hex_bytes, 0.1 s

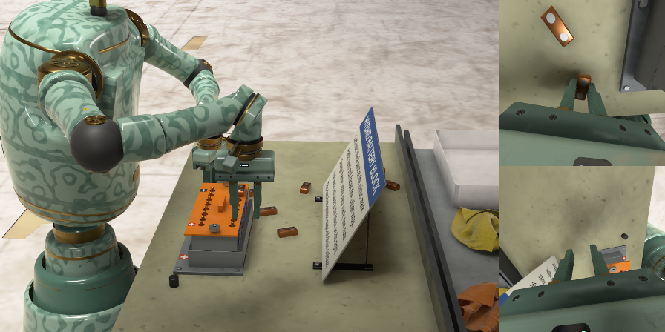R -18 657 1375, -1 100 0, -100 -1 7, 31. L -117 842 1904, 0 100 -1, -39 -1 -92, 21. Base. Camera 875, -1 38 93, 100 2 0

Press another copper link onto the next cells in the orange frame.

800800800800800800B7581E8576FE7F1804707FFF800800800
